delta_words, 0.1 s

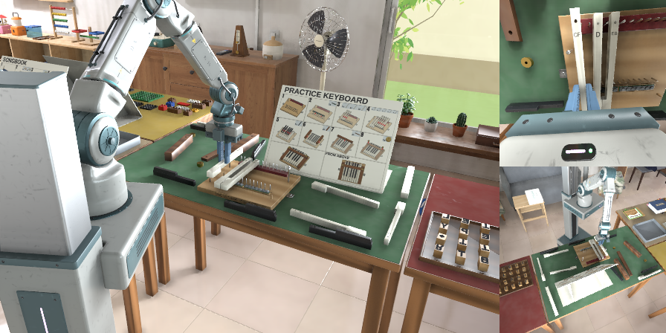R -72 571 1255, 0 100 -1, 89 0 -45, 12. Base. Camera 1431, 1 43 90, 100 -2 0

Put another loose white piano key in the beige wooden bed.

R right 1 cw 1 close 12 B500500500
